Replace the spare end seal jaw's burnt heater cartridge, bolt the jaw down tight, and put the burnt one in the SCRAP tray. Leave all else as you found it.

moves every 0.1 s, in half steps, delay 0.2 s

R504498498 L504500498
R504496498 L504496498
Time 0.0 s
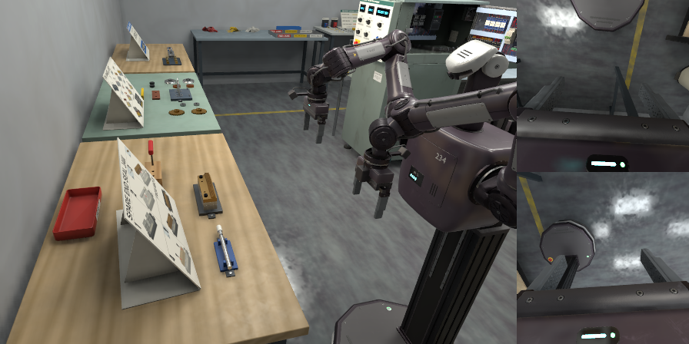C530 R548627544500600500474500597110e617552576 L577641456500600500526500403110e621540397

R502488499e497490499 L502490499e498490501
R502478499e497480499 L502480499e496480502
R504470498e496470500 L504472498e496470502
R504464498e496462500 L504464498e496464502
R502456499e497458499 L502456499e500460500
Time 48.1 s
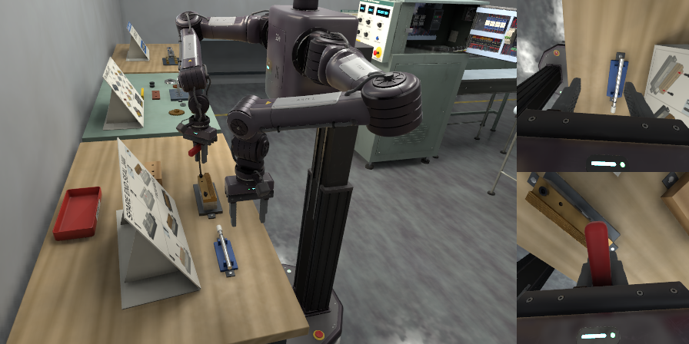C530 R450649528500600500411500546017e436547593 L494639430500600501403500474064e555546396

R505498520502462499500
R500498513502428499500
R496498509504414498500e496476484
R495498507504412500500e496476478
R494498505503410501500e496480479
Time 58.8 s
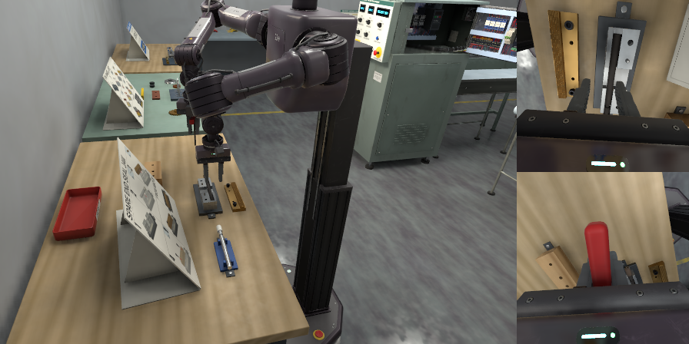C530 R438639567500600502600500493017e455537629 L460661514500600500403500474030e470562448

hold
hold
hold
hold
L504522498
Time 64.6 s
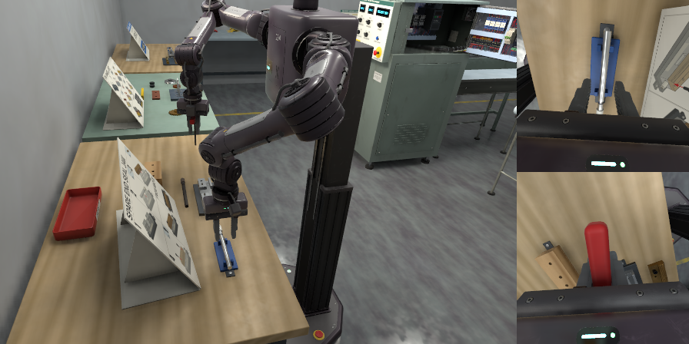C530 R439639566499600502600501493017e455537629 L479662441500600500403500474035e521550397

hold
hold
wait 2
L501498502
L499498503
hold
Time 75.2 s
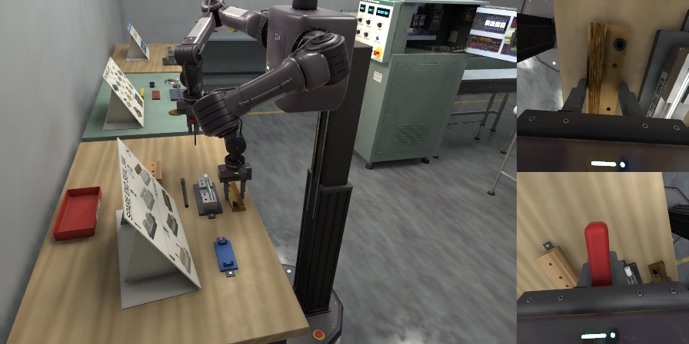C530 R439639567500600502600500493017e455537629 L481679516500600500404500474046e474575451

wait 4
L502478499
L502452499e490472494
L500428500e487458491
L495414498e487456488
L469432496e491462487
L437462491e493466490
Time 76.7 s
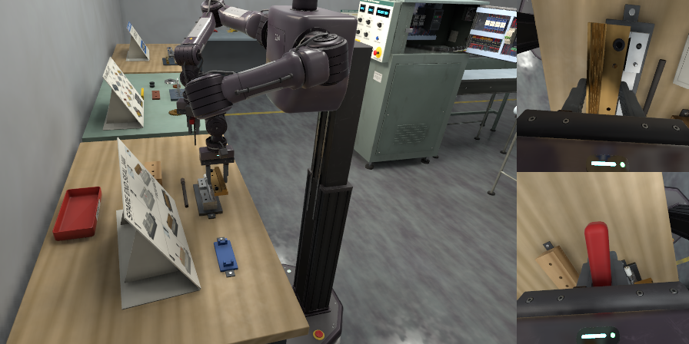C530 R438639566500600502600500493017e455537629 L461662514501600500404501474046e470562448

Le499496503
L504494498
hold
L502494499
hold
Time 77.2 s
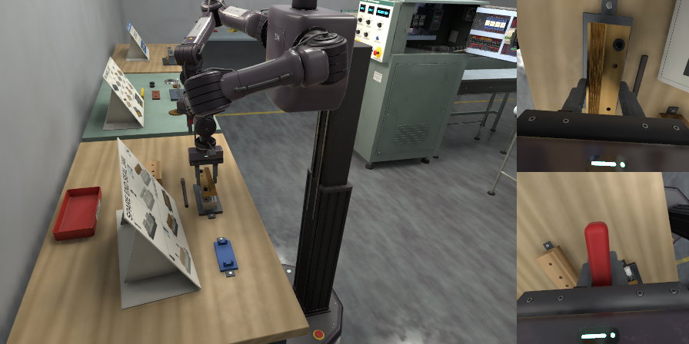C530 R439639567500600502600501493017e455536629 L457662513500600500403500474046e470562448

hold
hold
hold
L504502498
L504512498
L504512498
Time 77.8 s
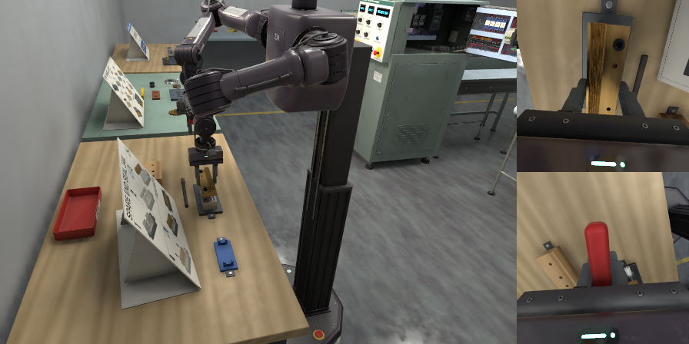C530 R439639567500600502600500493017e455536629 L457663513500600500404500474046e470562448

L504506498
L504504500
L504504500
L504504498
L504502498
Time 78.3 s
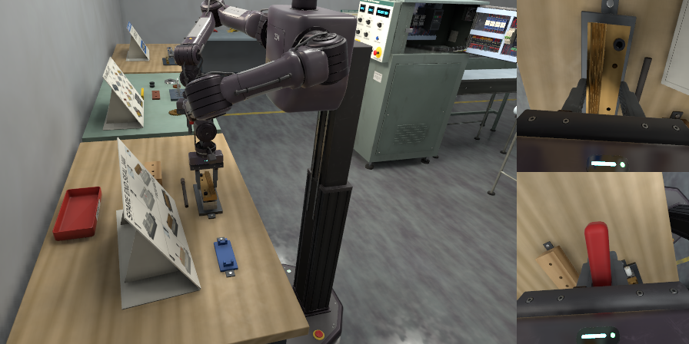C530 R438639567500600502600500493017e455536629 L457667513500600500403500474046e470564449

hold
hold
L504502498500500500518
hold
hold
hold
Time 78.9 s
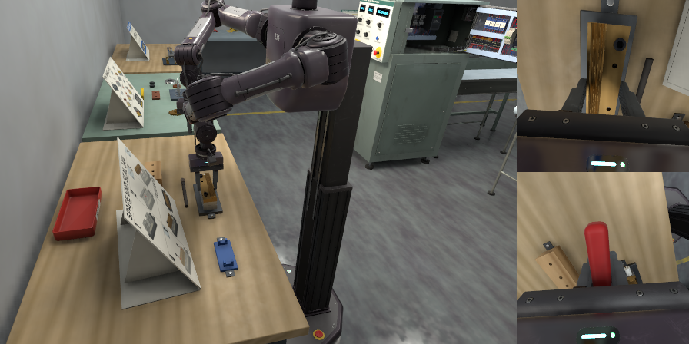C530 R439639566500600502600500493017e455536629 L457668513500600500403500474046e470565449

hold
hold
hold
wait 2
L502476499
L503450496
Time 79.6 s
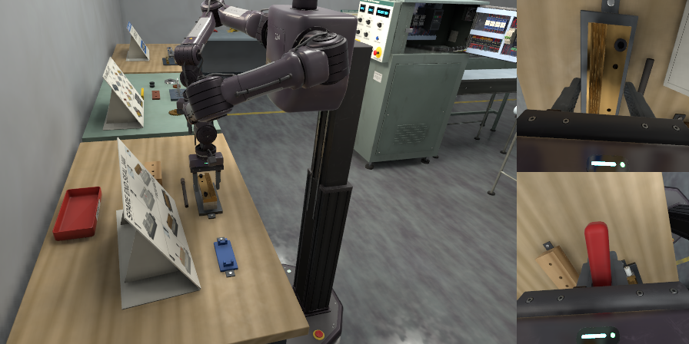C530 R439639567500600502600500493017e455536629 L457669513500600500403500474064e470565449

L510430484e497456472
L521424465
L538444434
R504498494500498500500 L557470409
R509500478500490500500 L564484396
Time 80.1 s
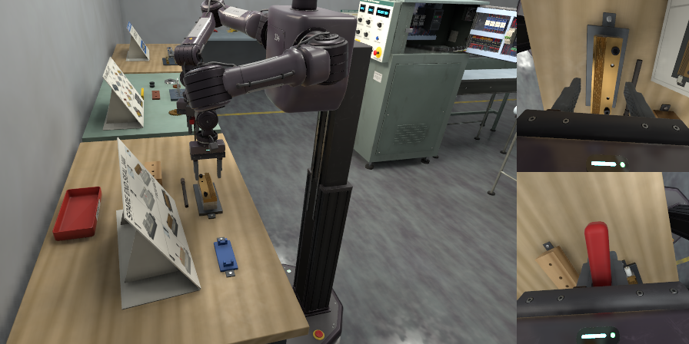C530 R438639567500600502600500493017e455537629 L461652506500600500403500474064e472555438

R517502458500478500500e470492462 L564488396e566478404
R525506434500464500500e452492435 L563488397e576476406
R530510413500452500500e442496411 L561486398e589476411
R535514400500446500500 L563486397e607476415
R538512396498444501500 L564486399
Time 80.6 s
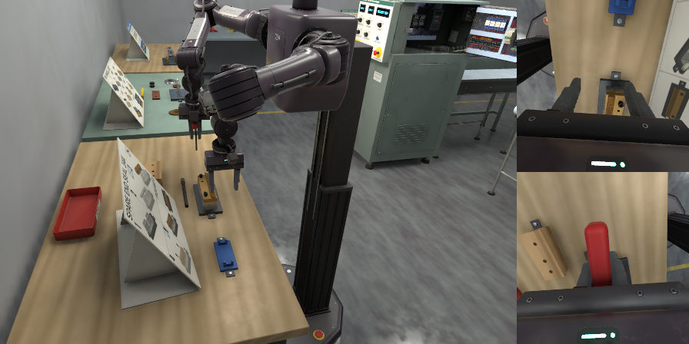C530 R443641553500600502598500520017e445535615 L478648477500600500403500474064e493550411

R538512401498446501500 L564488399
R533510410500450500500 L564488399
R527508433500460500500 L564486399
R517504458498474501500 L564486399
R509502482498488501500 L561486403
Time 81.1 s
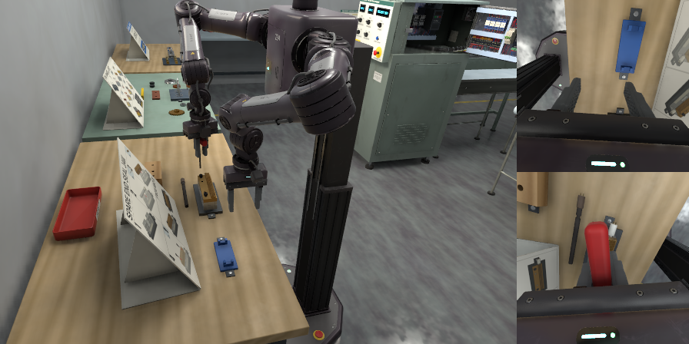C530 R451645527499600502577500563017e436538587 L494645448500600500403500474064e536546395

L562486404
L560486405
L556488411
L543490429e563486533
L530492452
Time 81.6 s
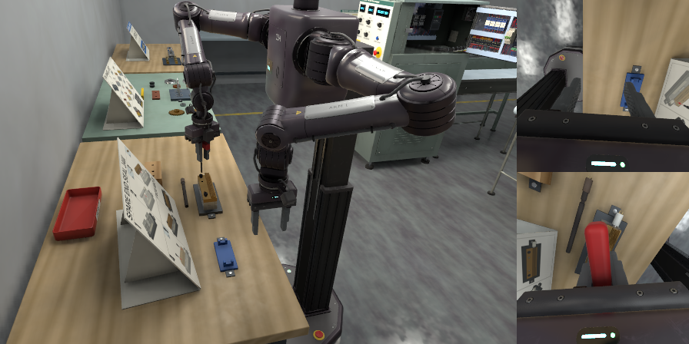C530 R452645524498600501574501568017e435538584 L511641421500600500404500474064e578547405

L515496477
hold
hold
hold
hold
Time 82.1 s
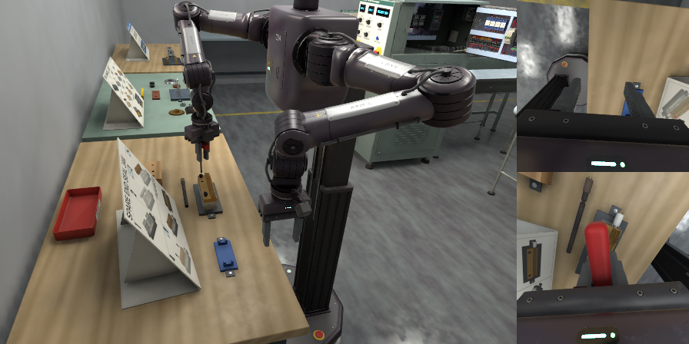C530 R452645524498600501574501567017e435538584 L514641414500600500403500474064e583545408

hold
R502498504 L502498504
R501498506 L501498506
R499500507
R500500504
L501498502
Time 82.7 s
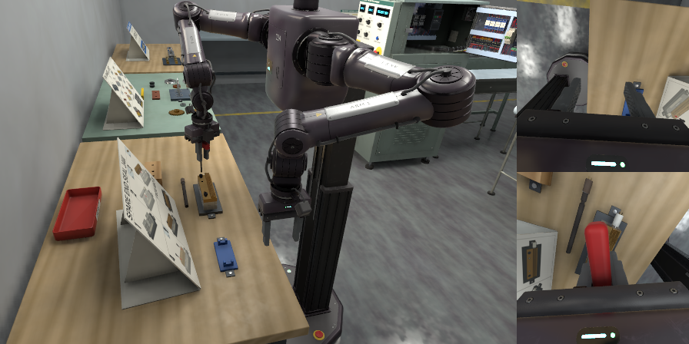C530 R452645525498600501574501567017e435538585 L514641415500600500403500474064e583545408

hold
R502500504500488500500
R504502507500460500500
R503504510501440502500
R502504513501434502500e502480490
R503504510501446502500
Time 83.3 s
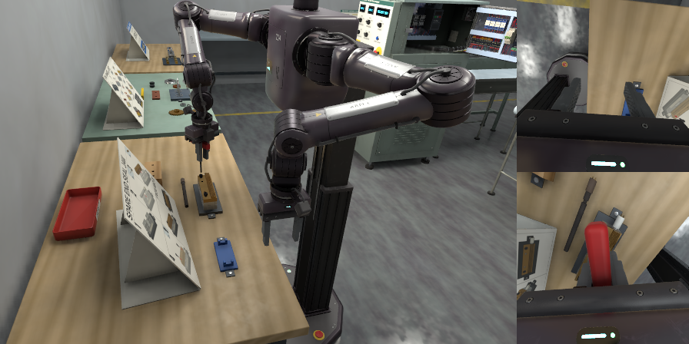C530 R452646525498600501559500581017e435537585 L514641415500600500403500474064e583545408

R503504505501472502500
R501506502
R501508502
R502510504
R502510504
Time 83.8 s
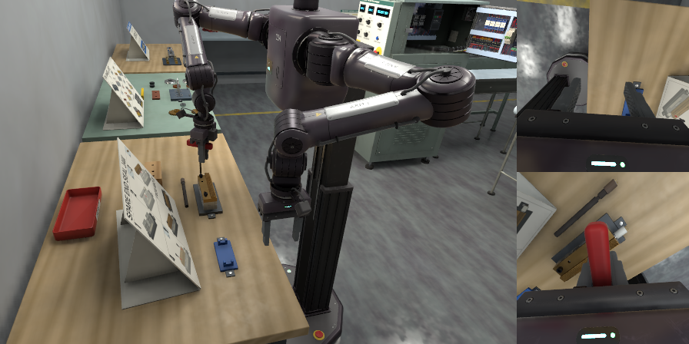C530 R452648526497600501530500595017e436535583 L514641415500600500403500474064e583545408

R501508502
hold
R499508503499500498500
hold
hold
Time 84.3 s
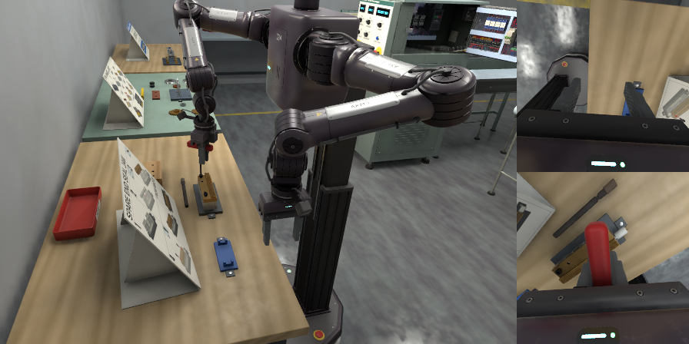C530 R453648526496600501531500595017e435536582 L514641415500600500403500474064e582545408

R500506500500528500500
R499502498500556500500
R496502497498564501500
R496502497498566501500
R497498499498566501500
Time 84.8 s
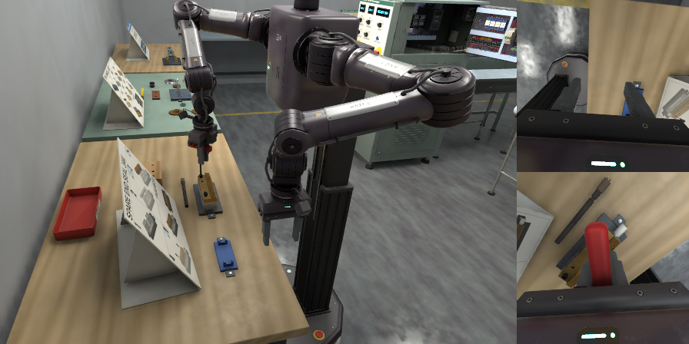C530 R452649526498600502554500584017e435539583 L514641415500600500403500474064e582545408

R497498499498564501500
R496498500500564500500
R496498500500562500500
R496502500501556502500
R496504502501548502500
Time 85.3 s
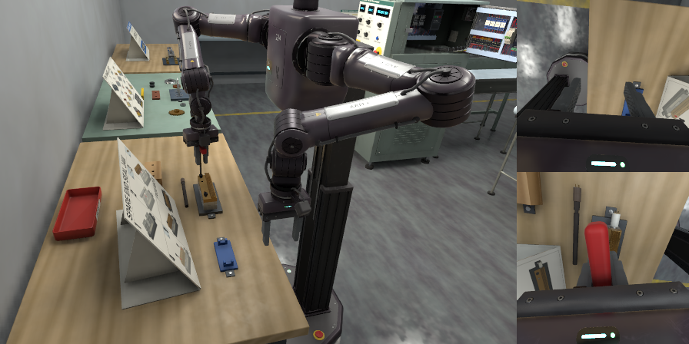C530 R451649525499600503593500536017e435543585 L514641415500600500403500474064e583545408

R496504502500546500500
R497502504500542500500
R499500503500526500500
hold
hold
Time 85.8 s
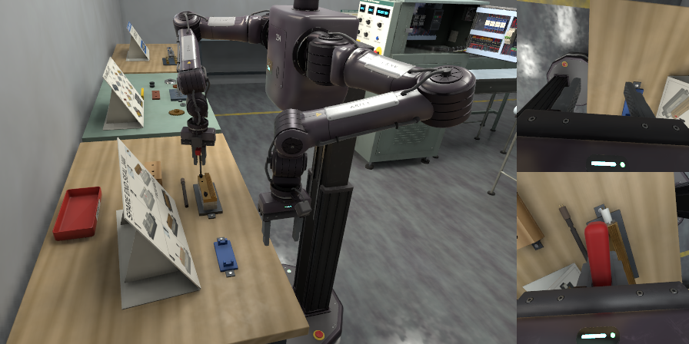C530 R449649524500600503600500493017e435547586 L514641415500600500403500474064e582545408

R502502504500498500540
R502502504500500500540
R502500504500500500540
R502500504500500500540
R501500502498500501540
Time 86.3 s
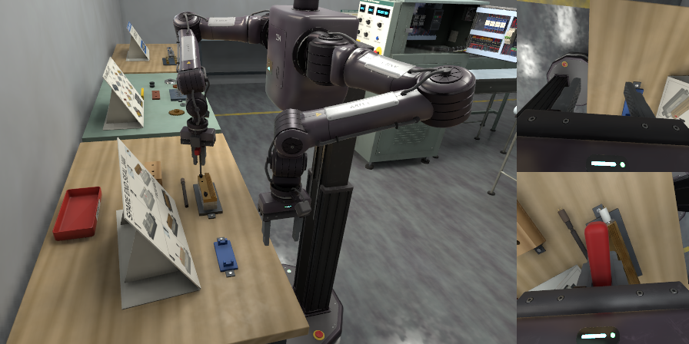C530 R449650524500600504600500491026e435547586 L514641415500600500404500474064e583545408

R503500501498500501540
R504498503500500500528
hold
hold
hold
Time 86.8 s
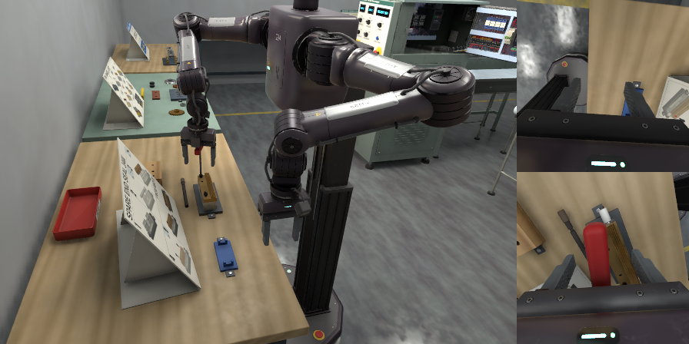C530 R449650524500600503600500491090e435547586 L514641415500600500403500474064e583545408

R503500505
R517496521e499492516
R530494538497500499500e504492534
R537492547496500500500e506492544
R540492545496498500500e508498543
R543496537498496501500e504504530
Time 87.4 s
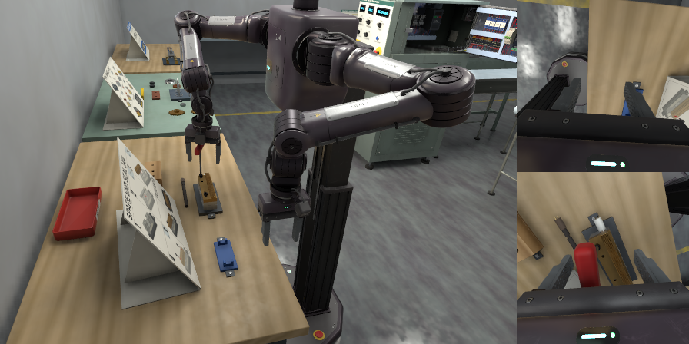C530 R455649531500600502600500491090e436545593 L514641415500600500403500474064e583545408

R549500522500492500500e498504505
R561500496500488500500
R565500474500486500500
R547500450500486500500
R514498435500486500500
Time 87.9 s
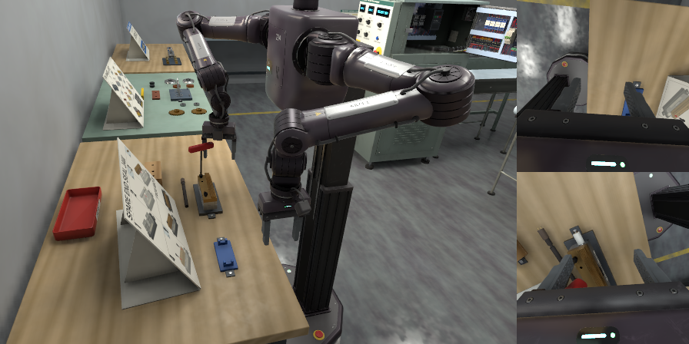C530 R469648533500600500600500500090e436547590 L514641415500600500404500474064e582545408

R475498441500486500500
R443500462499486498500
R428500498499486498500
R428500536498486501500
R451500567498484501500
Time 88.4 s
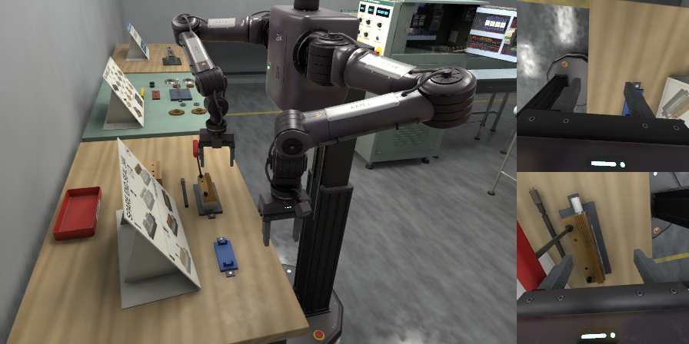C530 R461648521501600501599499513090e435547582 L514641414500600500403500474064e582545408

R485498581500484500500
R523498578501486502500e512486559
R553500561500486500500
R569500526500486500500
R571500489500486500500
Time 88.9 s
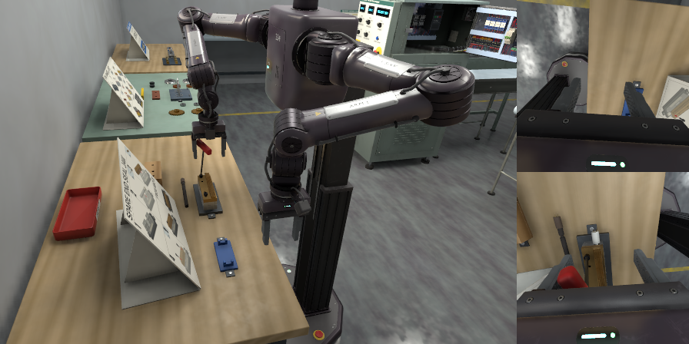C530 R460648539500600500596500528090e438543600 L514640415500600500404500474064e583545408

R552500456500486500500
R524500437500486500500
R484500436500486500500
R449500452500486500500
R428498487500486500500
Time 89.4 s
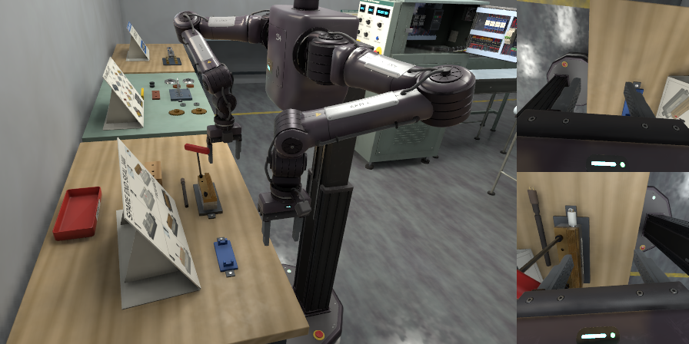C530 R469649528500600501591500541090e435546584 L514641414500600500403500474064e582545408

R424498522500486500500
R441500556498484501500
R470500578498484501500e515480580
R509498581500486500500e518484572
R543500568500486500500e516496555
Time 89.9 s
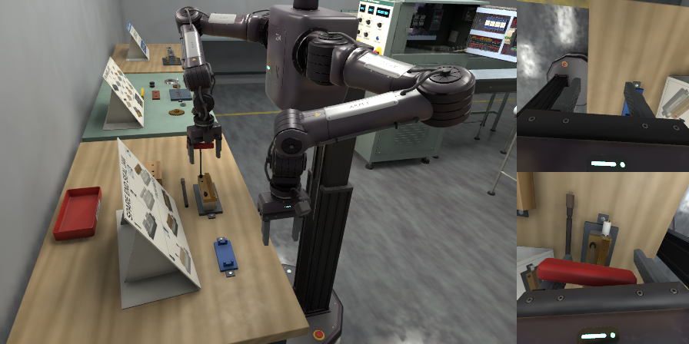C530 R452649535500600500584500554090e437541597 L514641415500600500403500474064e582545408

R564500535500486500500e504502513
R572500500500486500500e491508473
R556500465500486500500
R532500439500486500500
R494500434502486499500
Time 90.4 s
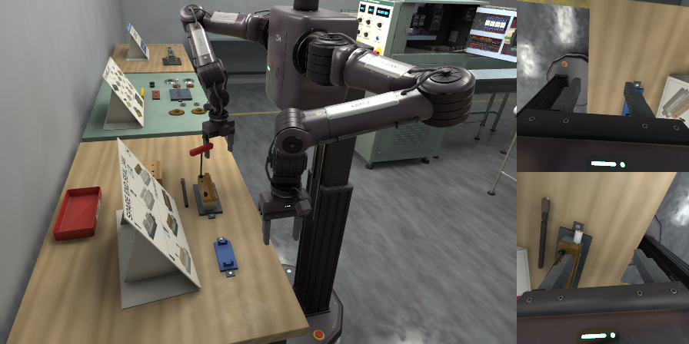C530 R467649540500600500576500565090e437542597 L514640415500600500404500474064e582545408

R458500443500486500500
R433498473498486501500
R421498508498486501500
R434500546500484500500
R455500572500484500500
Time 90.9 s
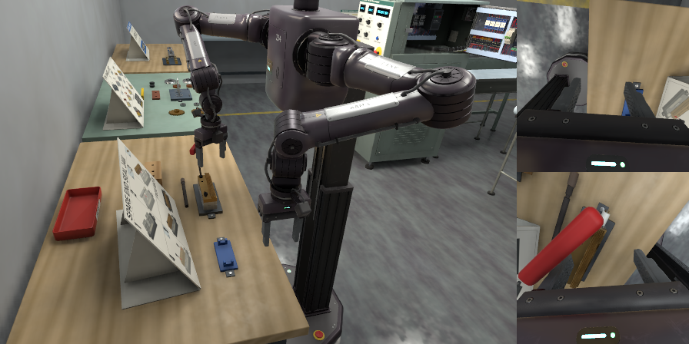C530 R455649530500600500567500575090e436541590 L514641415500600500403500474064e582545408

R493500580500486500500
R529498572500486500500
R560498544500486500500e515518544
R572500511500486500500
R561502474500486500500
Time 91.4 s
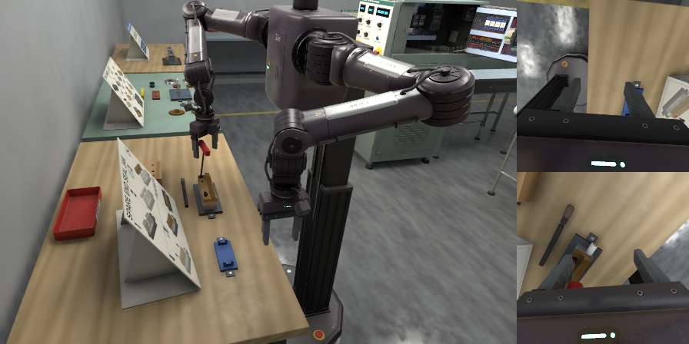C530 R456649547500600500555500583090e441540608 L514640415500600500404500474064e583545408

R538500443500486500500
R503500429500486500500
R468500436500486500500
R438498462500486500500
R421498495500486500500
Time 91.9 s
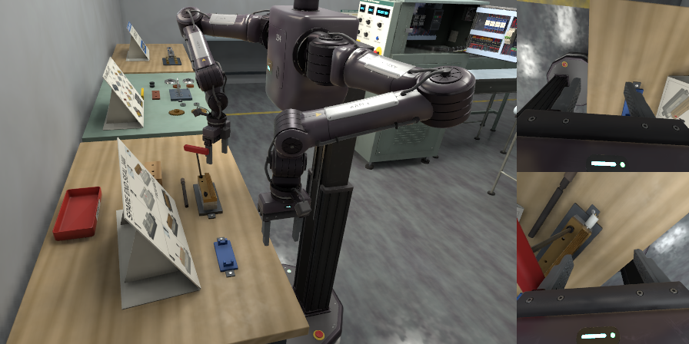C530 R461649533500600501543500590090e436543592 L514641414500600500403500474064e582545408

R428500527498486501500
R447500546498488501500
R470498548500492500500
R493500535500494500500
R516502492
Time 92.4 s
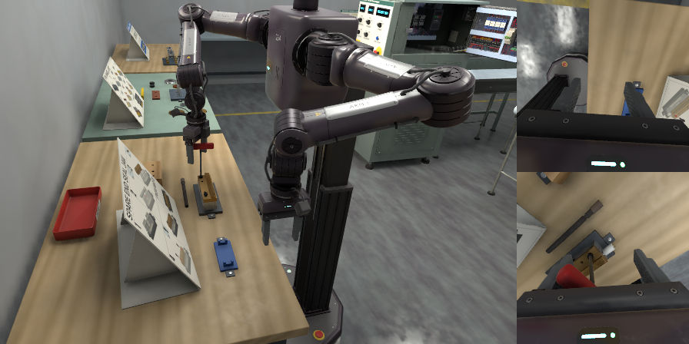C530 R445649539500600500532500595090e438540601 L514640415500600500403500474064e583545408

R532504453
R539504436
R538504437e487510428
R524502463e492504453
Le497506499
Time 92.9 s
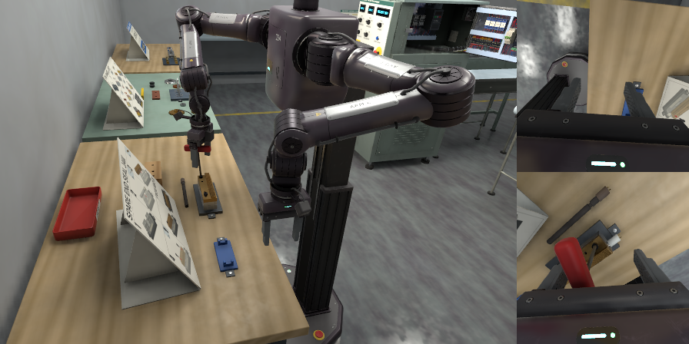C530 R452650528500600500531500595090e436543588 L514641414500600500404500474064e582545408

hold
hold
hold
hold
R501500497
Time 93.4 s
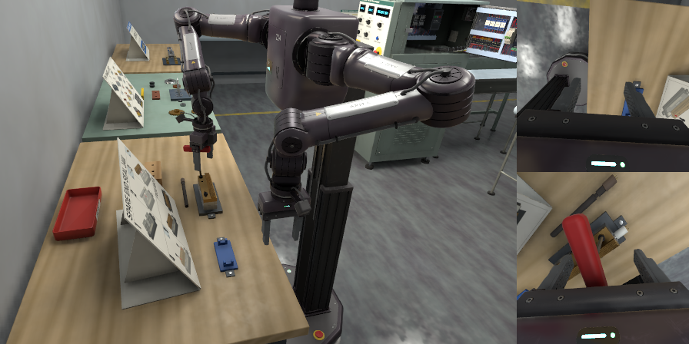C530 R453651527500600500531500595090e435543587 L514640415500600500403500474064e583545408

R500500500
hold
hold
hold
R501498502
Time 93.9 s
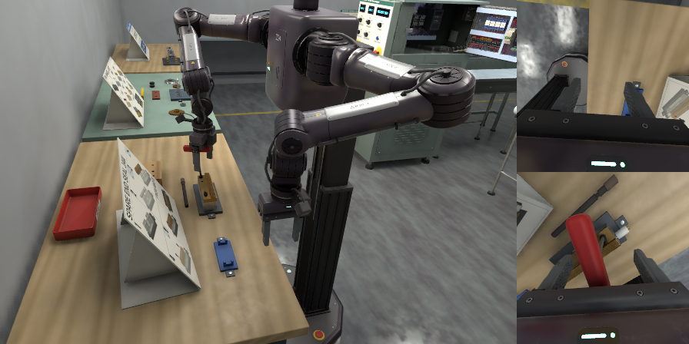C530 R453651526500600500531500595090e435543587 L514641415500600500403500474064e583545408

R496498502500492500460
R489498505500476500460
R488500508500476500460
R495500507500488500500
hold
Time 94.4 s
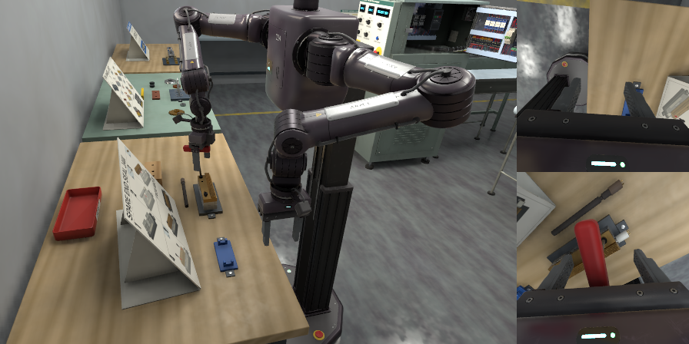C530 R451651527500600500519500598089e435542587 L514641415500600500404500474064e583545408

R503498501500500500460
R503498501500500500460
R503500501500500500460
R501500502498500501460
R502500504498500501465
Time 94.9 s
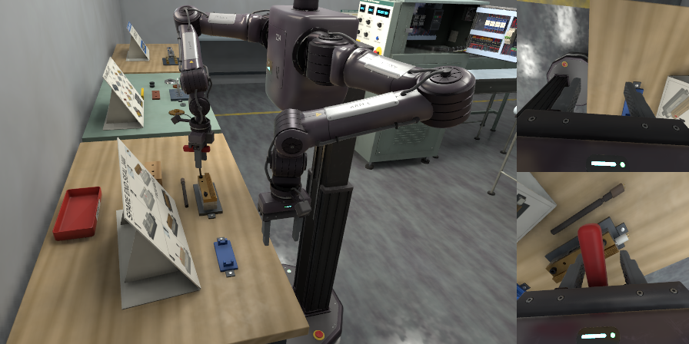C530 R450651527500600501517499598036e435542587 L514641415500600500403500474064e583545408

hold
R501498502
hold
hold
R507498501
R518498500500500500500
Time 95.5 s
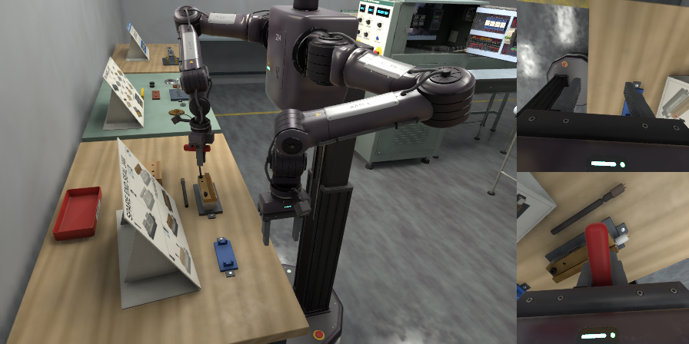C530 R450651527500600500517500598017e435542588 L514641415500600500403500474064e583545408

R519498497499526498500
R513500494498570496500
R504500491498600496500
R500498491499610498500e499522507
R499498494497612499500e501520511
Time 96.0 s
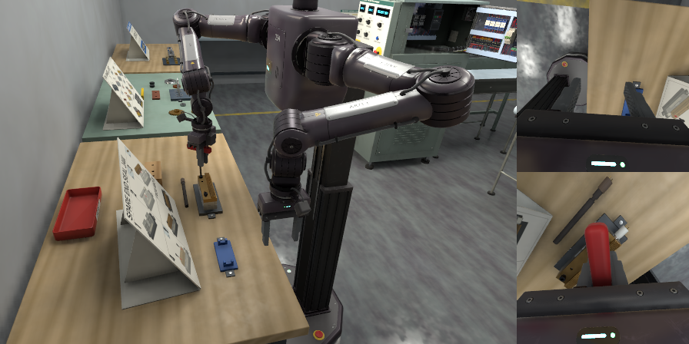C530 R452651526499600501559500581017e435546587 L514641415500600500403500474064e583545408

R499498494497612499500
R497498495497614499500
R496498496496616500500
R495498498496618500500
R496498500497620499500
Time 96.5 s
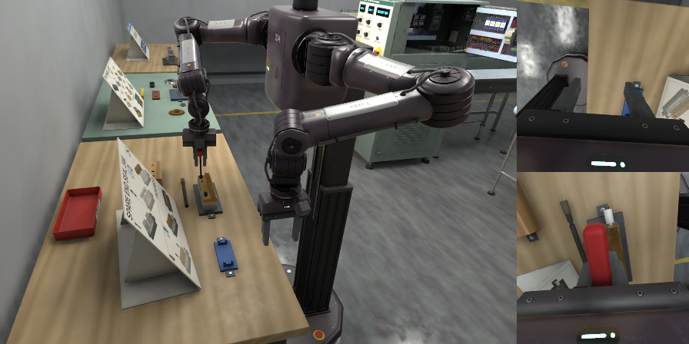C530 R450651524500600502600501491018e436552589 L514641415500600500404500474064e583546408

R496498504500620500500e501502506
R495498507500622500500e500492504
R496498509498622501500e504506512
R498498510500624500500e502504513
R500498509500598500500e500496504
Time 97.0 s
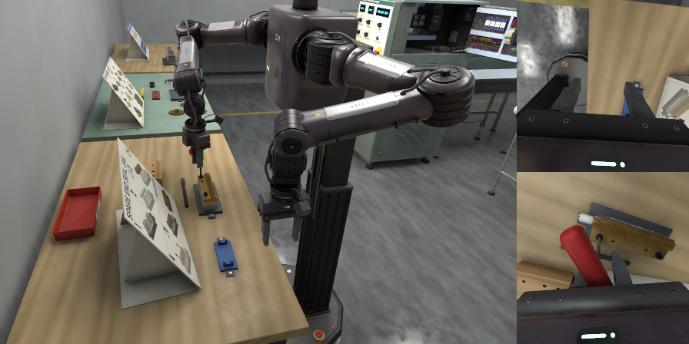C530 R447651525500600500542500409027e437554592 L514641415500600500404500474064e583545408

R502498504500554500500e499496498
R502498504500526500500
hold
hold
R502498504500564500500
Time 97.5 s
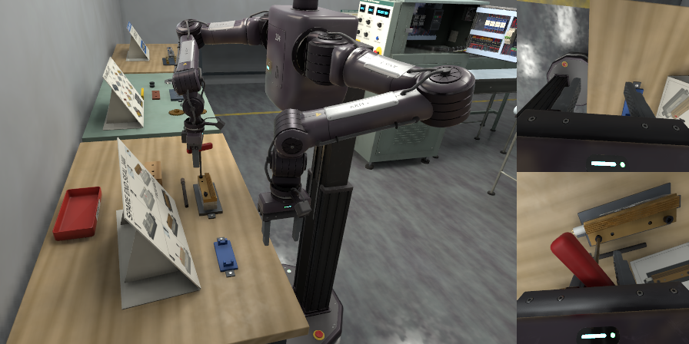C530 R447651526501600500506500400031e437553593 L514641415500600500404500474064e583545408

R501498506500604500500
R502498504500580500500
R502498499500540500500
R504498498
hold
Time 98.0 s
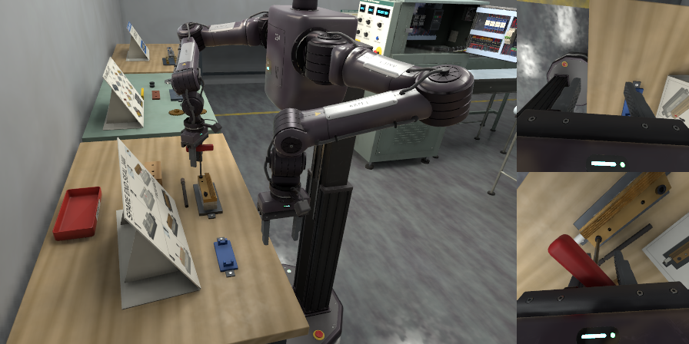C530 R446651527501600500465500406033e437556594 L514640415500600500403500474064e583545408

R504498498498522501500
R502498499498536501500e498490496
R503498501500546500500e496480491
R503498501500540500500
hold
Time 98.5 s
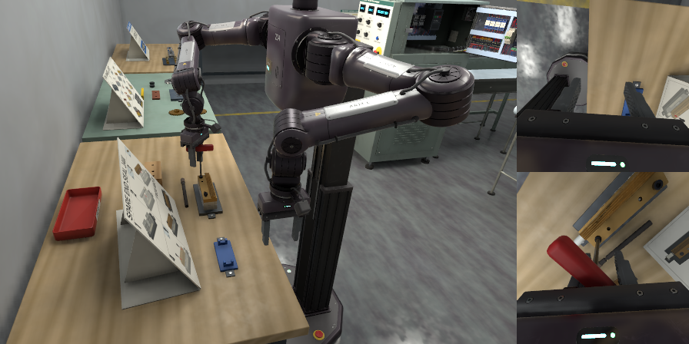C530 R446651527501600500455500410034e437553594 L514640415500600500404500474064e583545408

hold
R502500499500536500500
R503500501500548500500
R503500501500542500500
hold
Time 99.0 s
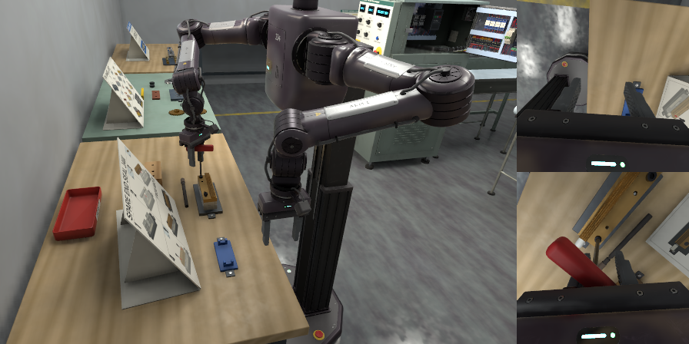C530 R446651527501600500444500417035e437553595 L514640415500600500403500474064e583545408

hold
R504500498500478500500
R502500499500432500500
R500502500498406501500e496478491
R498502501498408501500
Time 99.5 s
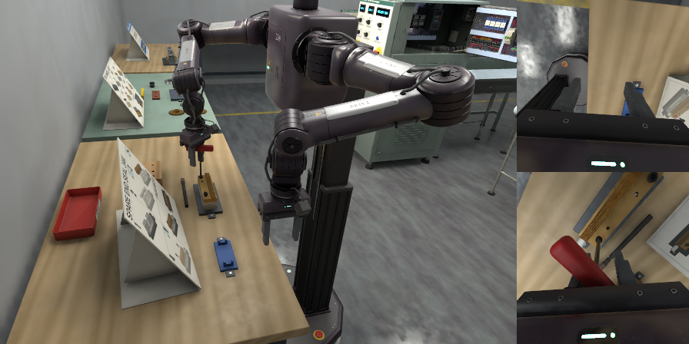C530 R447651527501600500466500406027e437553594 L514641415500600500403500474064e583545408

R499502503500446500500
R499502503500486500500
hold
hold
R502478499
